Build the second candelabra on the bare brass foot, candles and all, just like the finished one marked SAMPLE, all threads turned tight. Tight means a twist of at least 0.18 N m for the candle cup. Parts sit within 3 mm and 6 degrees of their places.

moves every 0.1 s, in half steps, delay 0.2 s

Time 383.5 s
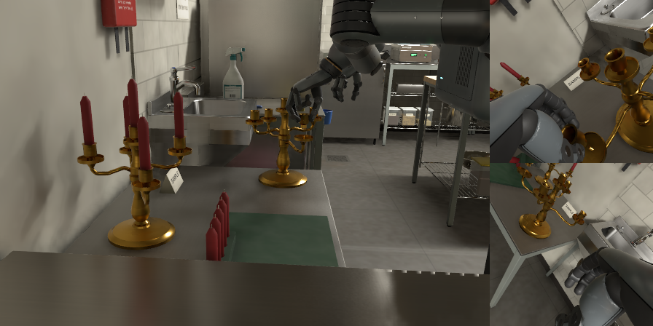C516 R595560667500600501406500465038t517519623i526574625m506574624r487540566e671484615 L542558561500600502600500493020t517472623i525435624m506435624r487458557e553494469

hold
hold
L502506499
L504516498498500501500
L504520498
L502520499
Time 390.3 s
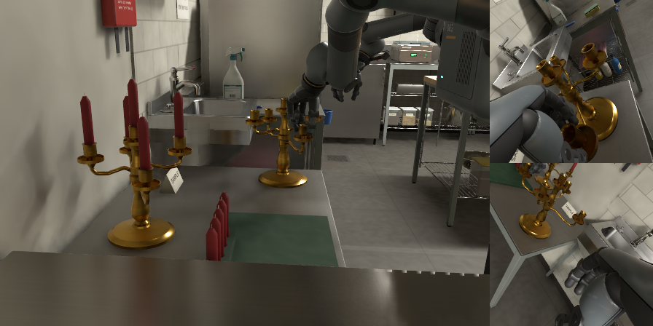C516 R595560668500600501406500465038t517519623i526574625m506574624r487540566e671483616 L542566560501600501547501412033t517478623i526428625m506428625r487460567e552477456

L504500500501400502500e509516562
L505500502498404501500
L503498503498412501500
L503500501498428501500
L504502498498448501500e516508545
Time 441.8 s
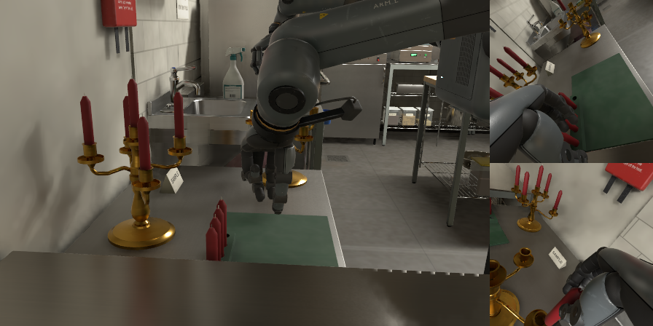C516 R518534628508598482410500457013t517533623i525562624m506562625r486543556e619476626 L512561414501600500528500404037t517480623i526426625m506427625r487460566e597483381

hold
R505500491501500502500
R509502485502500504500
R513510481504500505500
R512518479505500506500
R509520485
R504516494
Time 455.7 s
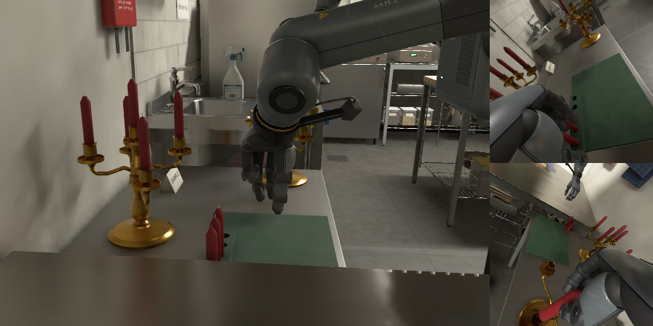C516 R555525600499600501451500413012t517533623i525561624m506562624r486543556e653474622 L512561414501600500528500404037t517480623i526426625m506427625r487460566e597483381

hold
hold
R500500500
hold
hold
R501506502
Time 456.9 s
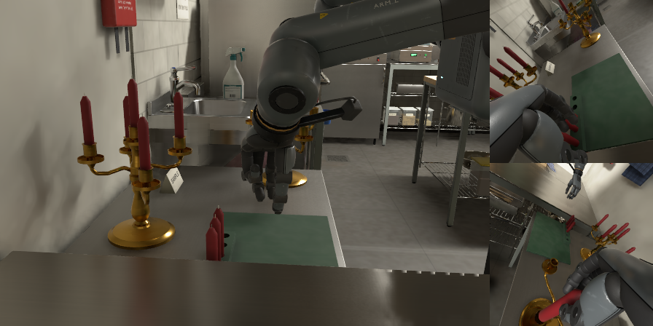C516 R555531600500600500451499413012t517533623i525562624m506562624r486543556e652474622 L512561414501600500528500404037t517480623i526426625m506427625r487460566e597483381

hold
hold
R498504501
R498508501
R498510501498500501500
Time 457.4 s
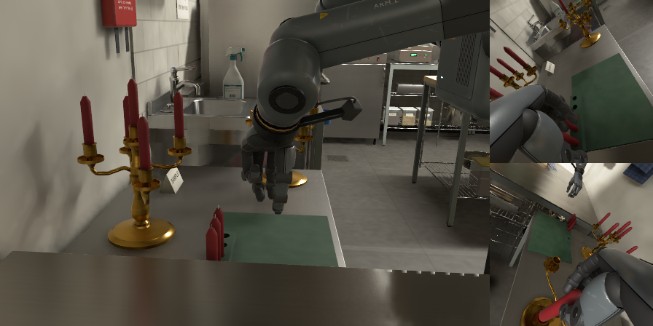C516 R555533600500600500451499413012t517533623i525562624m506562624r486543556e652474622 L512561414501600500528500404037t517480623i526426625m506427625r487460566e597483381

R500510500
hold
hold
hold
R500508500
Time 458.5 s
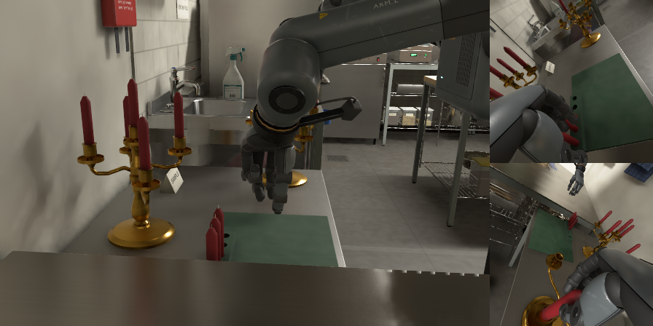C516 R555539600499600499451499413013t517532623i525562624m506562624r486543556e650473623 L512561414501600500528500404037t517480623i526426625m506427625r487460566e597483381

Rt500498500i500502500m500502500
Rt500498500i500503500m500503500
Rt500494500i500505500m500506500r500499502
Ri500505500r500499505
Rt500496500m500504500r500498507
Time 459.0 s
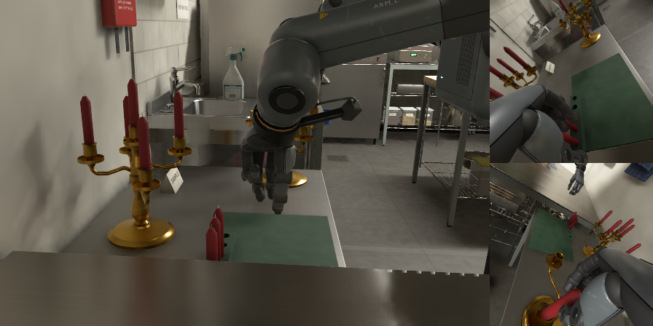C516 R555539600499600499451499413019t517529623i525565624m506565624r486543556e650473623 L512561414501600500528500404037t517480623i526426625m506427625r487460566e597483381

Rt500498500i500502500r500498506
Rr500499505
hold
Rr500500502
hold
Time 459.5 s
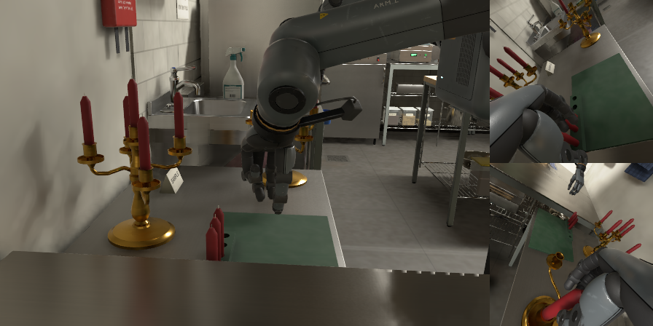C516 R555539600499600499451499413029t517524623i526570624m506570624r487540565e650473623 L512561414501600500528500404037t517480623i526426625m506427625r487460566e597483381

Rr500500501
R500498500 L499500503t500499500i500502500m500501500
R500488500 L495498509500496500500t500496500m500502500
R501474502 L489496518500492500500t500499500m500501500
R501454502 L482498533500490500500
R500440504500502500500 L473504547500488500500
R501438530500510500500 L464508561500486500500
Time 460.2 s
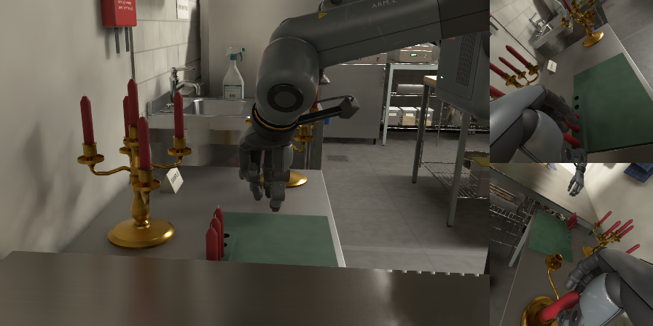C516 R555537600499600499451499413029t517524623i526570624m506570624r487540567e651473622 L511561416501600500531500405033t517478623i526428625m506428625r487460566e597483381

R502442561502518499500 L457514573500484500500
R506460585502522499500 L454518581500482500500
R512484598500524500500e514508498 L454520583501482502500e451508527
R519502604500524500500 L454522581499482503500
R526512600500522500500 L457524573499482503500
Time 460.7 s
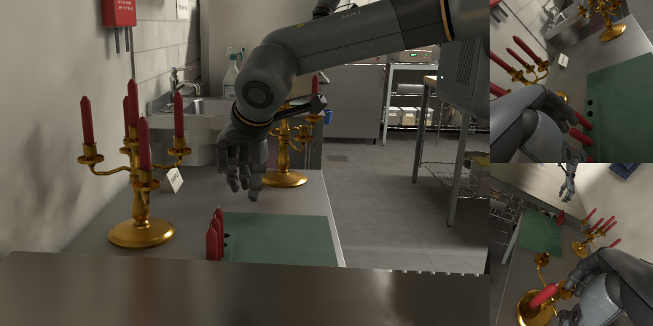C516 R556522612499600500441499419029t517524623i526570624m506570624r487540567e655473621 L501564433502600500544500410034t517479623i526428625m506428625r487460566e588486385

R535520596502522499500 L463528563501484502500
R542524591502522499500 L472528548501486502500
R549530583502522499500 L482524528501490502500
R556534578502522499500 L491520515501494502500
R562540573502522499500 L498512505
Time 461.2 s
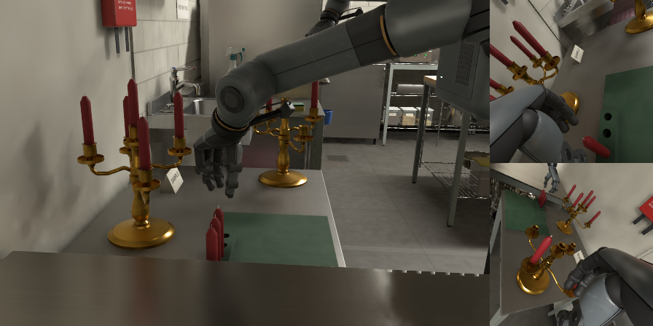C516 R565526641499600500424499435029t517524623i526570624m506570624r487540567e661474619 L489571452501600501557500418034t517479623i526428625m506428625r487460566e574490394

R566546567500520500500
R567552559500518500500
R568558552502520499500
R564566543502518499500e522512490
R558570535502516499500
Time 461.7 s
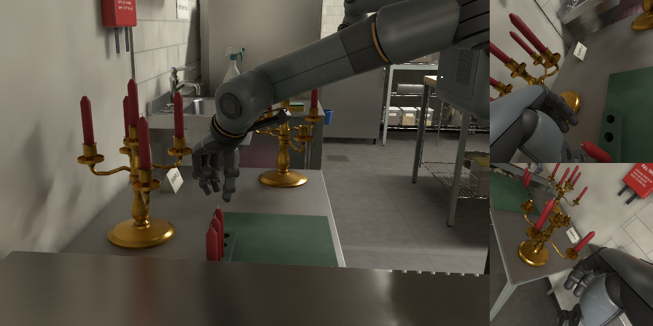C516 R582539659499600500413499451029t517524623i526570624m506570624r487540567e667475616 L489573453500600501559501419034t517479623i526428625m506428625r487460566e574491394

R545568526500514500500
R530564517500512500500
R515550509
R505532502502504499500
R502516499
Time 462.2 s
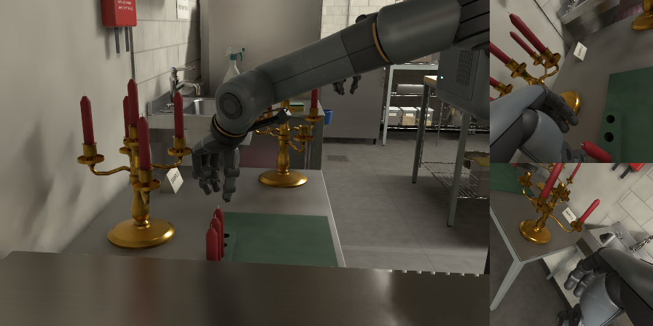C516 R594555667499600500407500463029t517524623i526570624m506570624r487540567e668478616 L489573453500600501559501419034t517479623i526428625m506428625r487460566e574491394

hold
hold
L500500500
L500502500
L498512501498500501500
L498524501
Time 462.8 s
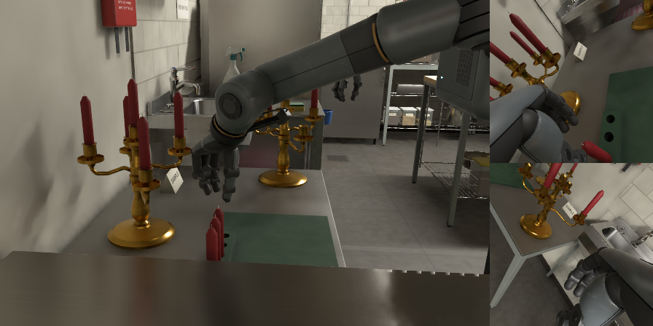C516 R595560667500600501406500465029t517524623i526570624m506570624r487540567e668478616 L489573453500600501559501419034t517479623i526428625m506428625r487460566e574491394

L500540500497498499500e491510509
L499552498e488514512
L500552500500500500500
L500546500t500498500i500502500m500501500
L500532500t500497500m500502500
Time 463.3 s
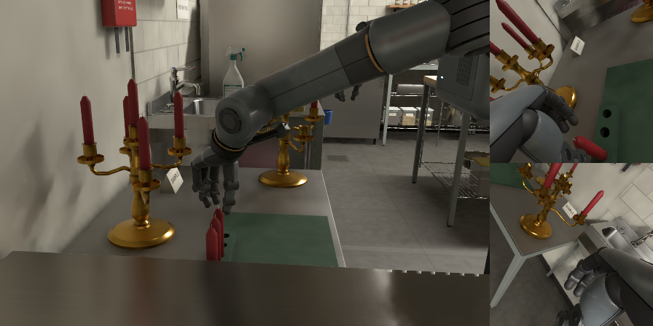C516 R595560667500600501406500465029t517524623i526570624m506570624r487540567e668478616 L488581453501600500559499420034t517479623i526428625m506428625r487460566e571493396

L501522497t500499500i500501500m500501500
L502512499
hold
hold
Lt500498500i500503500m500503500
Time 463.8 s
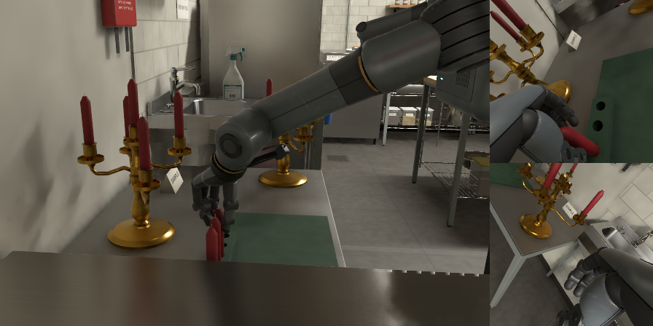C516 R595560667500600501406500465029t517524623i526570624m506570624r487540567e668479616 L489590453500600500559500420031t517477623i526429625m506429625r487460566e570498397

Lt500493500i499508500m500509500
Lt500489500i499512500m500512500
Lt500489500i499506500m500506500
Lt500497500i499506500m500505500
Lt501498499i500503499m500503499
Lt501493497i500506498m500506497r500500498
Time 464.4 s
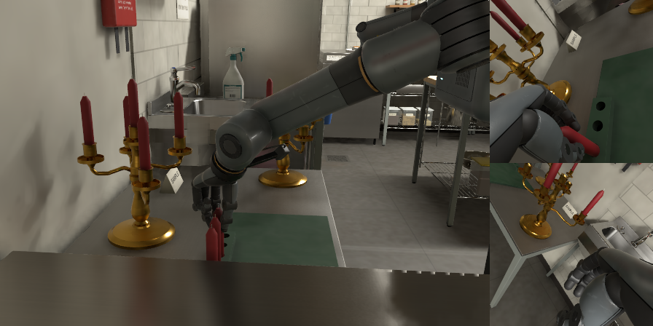C516 R595560667500600501406500465029t517524623i526570624m506570624r487540567e668479616 L489590453500600500559500420014t516470624i525439625m506439625r487460566e570498397

Lt502485495i499507497m500507496r500500497
hold
Lt502484495i499508497m500507497r500500497
Lr500500497
Lt501485496
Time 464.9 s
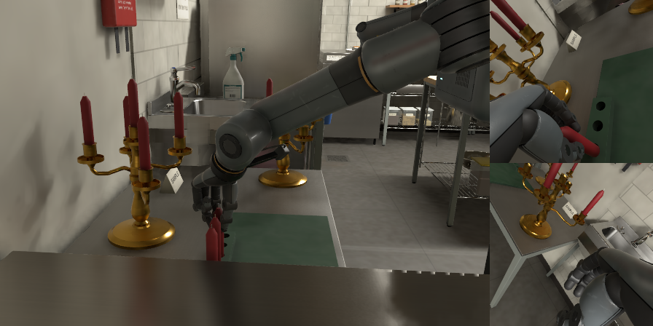C516 R595560667500600501406500465029t517524623i526570624m506570624r487540567e668479616 L489590453500600500559500420012t517469623i525440625m506441624r487460564e570498397

Lr500500497
L500498500
L500488500
L500476500r500499498
L500460500
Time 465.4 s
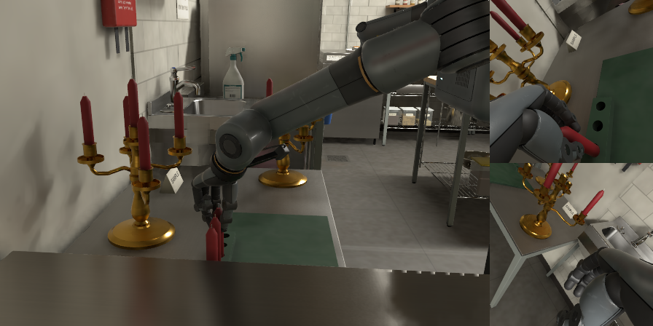C516 R595560667500600501406500465029t517524623i526570624m506570624r487540567e668479616 L489589453500600500559500420012t516469623i525440624m506441624r487459559e570497397

L501446502
L505430515500502500500r500499499e508462494
L511422534500504500500
L518424553502504499500
L524430571502506499500
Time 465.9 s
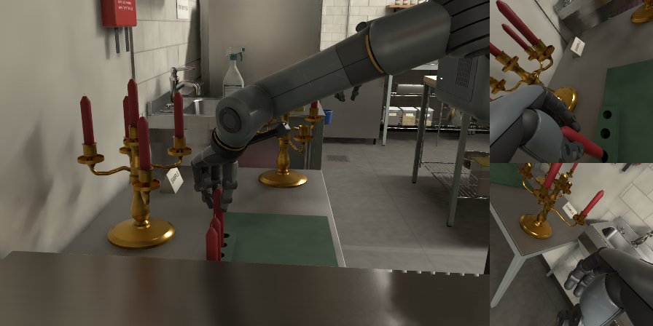C516 R595560667500600501406500465029t517524623i526570624m506570624r487540567e668478616 L489575456500600500559500419012t516469623i525440624m506441624r487458557e573489395

L524432581500506500500
L527440587500504500500e485470520
L528448589500504500500e479472527
L527450593500506500500e478476530
L529454592502506499500e477480532
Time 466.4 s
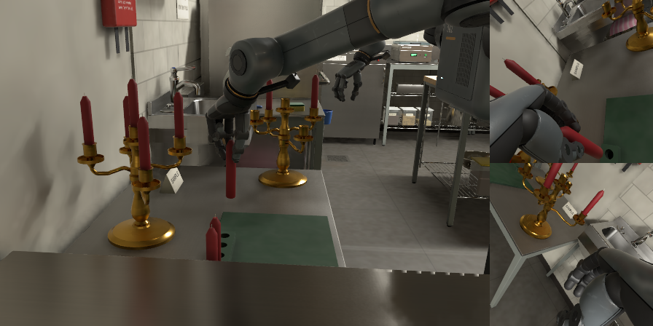C516 R595560667500600501406500465029t517524623i526570624m506570624r487540567e668478616 L495558474500600501555500417012t516469623i525440624m506441624r486458557e572483397

L528454595502504499500
L528458595500504500500
L530460594500504500500
L532460598500506500500
L531462596e473480556
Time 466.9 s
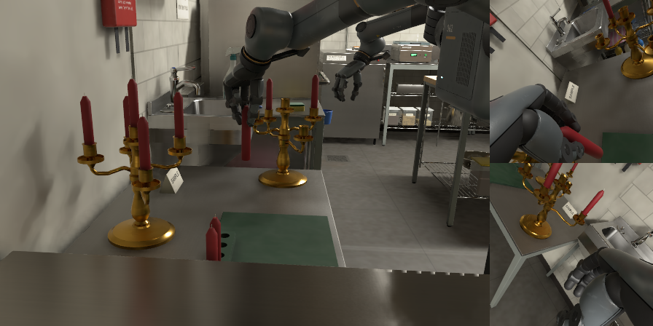C516 R595560667500600501406500465029t517524623i526570624m506570624r487540567e668478616 L503545502500600501551500414012t516469623i525440624m506441624r486458557e563477410

L528464595503504501500e476478562
L529466597503504501500
L530466599500504500500
L530466599500506500500
L532468598e487482577
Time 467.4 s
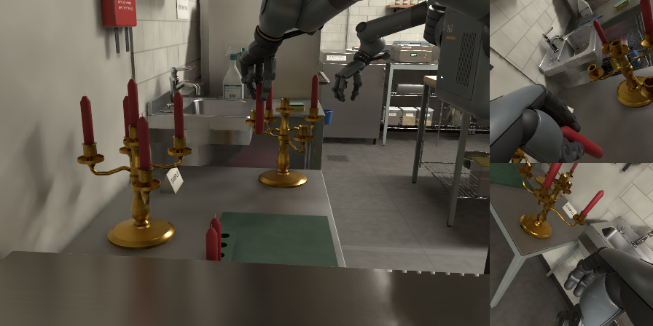C516 R595560667500600501406500465029t517524623i526570624m506570624r487540567e668478616 L511535529501600501547501412012t516469623i525440624m506441624r486458557e557472427

L532468598501504502500
L531468596501506502500
L530470599
L530472599500504500500e505492588
L531472600502506499500e511494590
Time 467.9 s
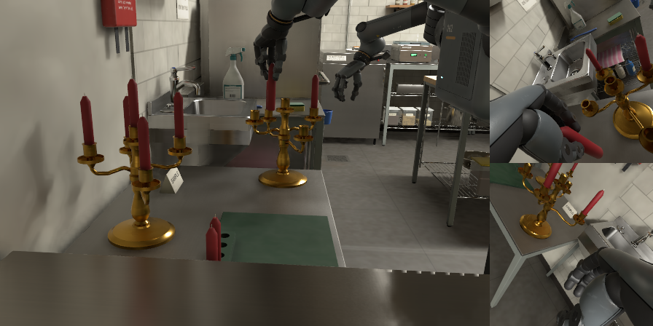C516 R595560667500600501406500465029t517524623i526570624m506570624r487540567e668478616 L519527553501600501543501410012t516469623i525440624m506441624r486458557e554470444

L530474599503506501500e515500590
L530476594501504502500e521504589
L527480582501504502500e524504581
L520484568501504502500
L514490549501504502500
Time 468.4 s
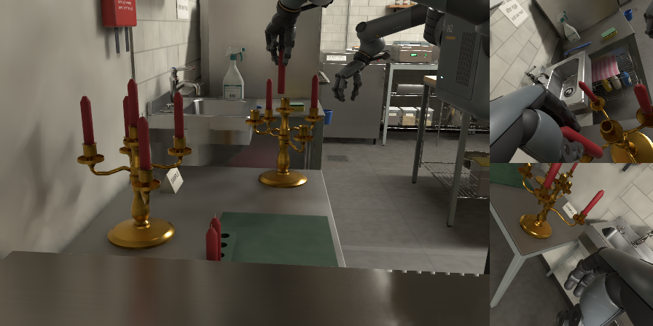C516 R595560667500600501406500465029t517524623i526570624m506570624r487540567e668478616 L528519583501600501539500408012t516469623i525440624m506441624r486458557e559470474

L509496529503504501500
L503500512
L501502502
L499502498500500500500
L499504498
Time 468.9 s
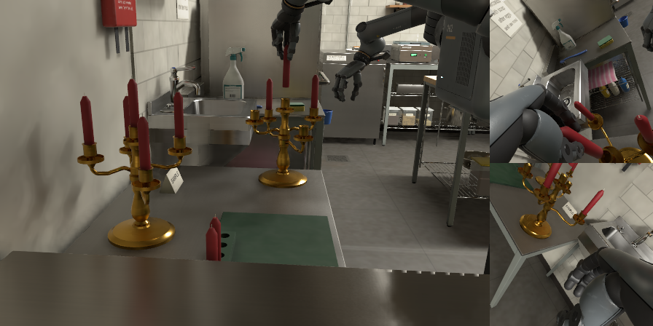C516 R595560667500600501406500465029t517524623i526570624m506570624r487540567e668478616 L531518593501600502536501407012t516469623i525440624m506441624r486458557e562471482

hold
hold
L500500500
hold
hold
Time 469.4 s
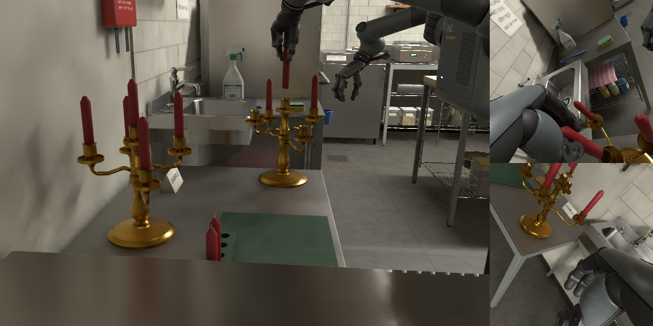C516 R595560667500600501406500465029t517524623i526570624m506570624r487540567e668478616 L531519593501600502536501407012t516469623i525440624m506441624r486458557e562472482

L502506499497500499500
L502514499
L500524500499500498500
L500530500499500498500
L500526500
L500518500t502484495i499507498m500507498
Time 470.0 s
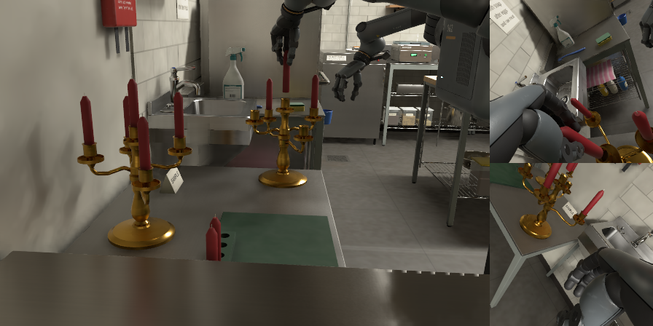C516 R595560667500600501406500465029t517524623i526570624m506570624r487540567e668478616 L531523593502600500536499407012t516469623i525440624m506441624r486458557e562473482

L502508499
L501502497
hold
hold
L500494500
